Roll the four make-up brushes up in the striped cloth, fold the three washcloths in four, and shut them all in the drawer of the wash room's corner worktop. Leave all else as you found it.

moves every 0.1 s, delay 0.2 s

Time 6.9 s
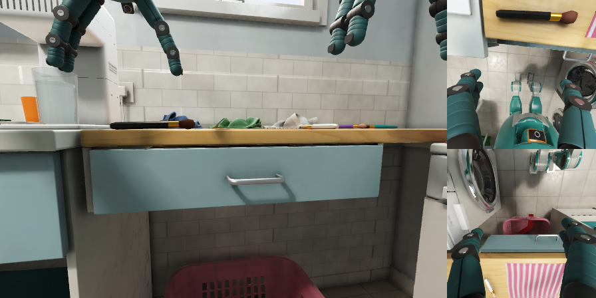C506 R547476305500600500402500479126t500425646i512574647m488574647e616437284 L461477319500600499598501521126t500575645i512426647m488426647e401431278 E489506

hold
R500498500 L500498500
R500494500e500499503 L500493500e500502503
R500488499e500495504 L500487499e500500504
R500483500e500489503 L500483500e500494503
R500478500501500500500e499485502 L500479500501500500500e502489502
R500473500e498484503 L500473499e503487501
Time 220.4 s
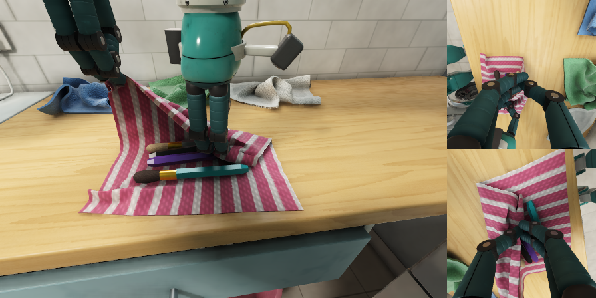C535 R502537304501600507481507402000t500494646i512503647m488505648e576479299 L468516313500600501491499600000t500502645i512503644m488494647e413441264 E489535

R501490501499499500500
R502490503499498500500t500522486i500481489
R503490505499496500500
R504489507498495500500
R505488509498494500500t500521486
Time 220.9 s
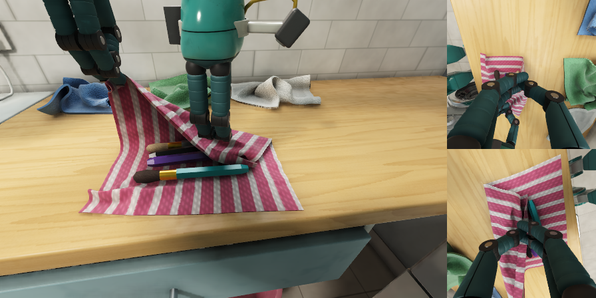C535 R502532305501600506482506402000t500500644i512501646m488500645e577475300 L468516313500600501491499600000t500502645i512503644m488494647e413441264 E489535

R506488510498493501500t500495502i500503501m500504501
R506488510498493501500
R506488509498493500500t500495501i500503501
R505490507498494500500t500499500i500500499m500501500
R504492506498495500500t500499500
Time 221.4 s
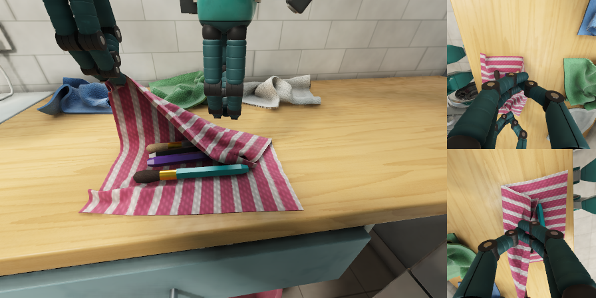C535 R505525310500600502494502400000t500497645i512503647m488503646e580472300 L468516313500600501491499600000t500502645i512503644m488494647e413441264 E489535

R502495504t500499500
R501497502500499500500
R500499501500499500500
Rt500500499
R500500500
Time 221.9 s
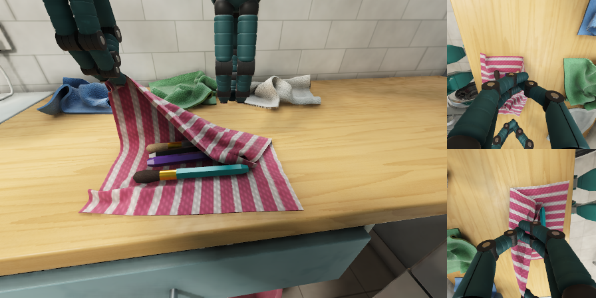C535 R507522312500600500501500400000t500497644i512503646m488503646e581470299 L468516313500600501491499600000t500502645i512503644m488494647e413441264 E489535

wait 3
Rt500495501i500505501m500505501
R499500500501500501500t500478504i500522504m500522504
R497500499503500502500t500460503i500540503m500540503
R496499499504500503500t500460501i500540500m500540500
R494498499504500503500t500473498
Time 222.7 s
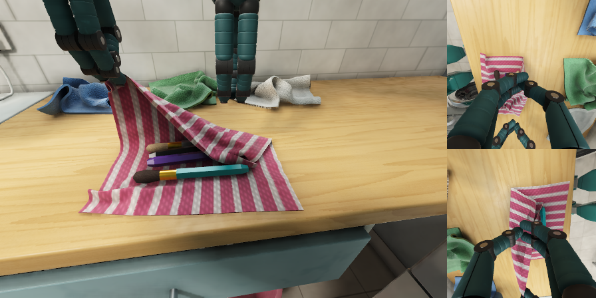C535 R507521313499600501502501400002t500490645i512509647m488509647e581470299 L468516313500600501491499600000t500502645i512503644m488494647e413441264 E489535

R493498499505500504500
R493499499506500504500t500496499
R493499499506501504500i500501499m500502499
R493499499506500505500m500500499
R493499499506500505500t500501500
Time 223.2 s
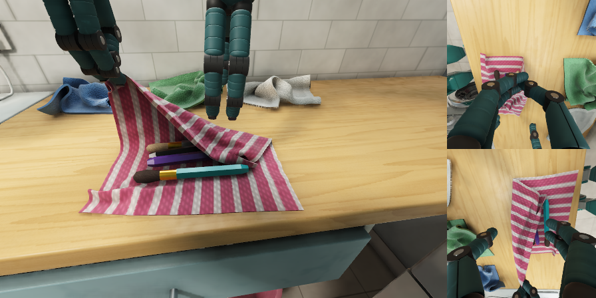C535 R503521312493599510501510400081t500450645i512548647m488548648e582470299 L468516313500600501491499600000t500502645i512503644m488494647e413441264 E489535

R493499499505500504500
R493499498505500504500
R493499498506500505500
R493499499506501505500
R493498499506500504500
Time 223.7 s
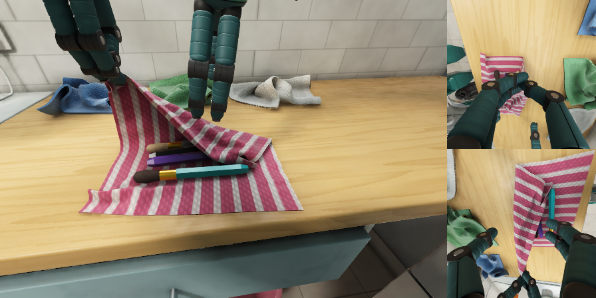C535 R499520312484597520500520402080t500451645i512548647m488548647e583471299 L468516313500600501491499600000t500502645i512503644m488494647e413441264 E489535

R492499499505500504500
R493499499504500504500
R495499498504500503500
R497500499503500502500
R498503500
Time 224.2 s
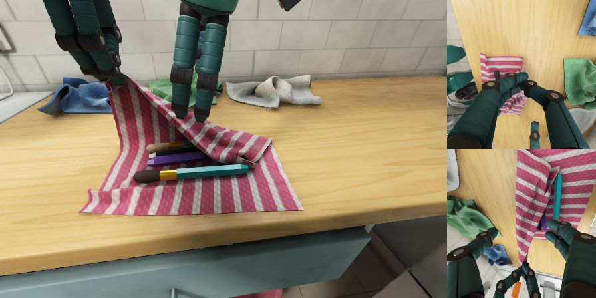C535 R495519311477593529497530405080t500451645i512548647m488548647e583472299 L468516313500600501491499600000t500502645i512503644m488494647e413441264 E489535

R499507501
R499510501
R498513501
R498514501
R498514501
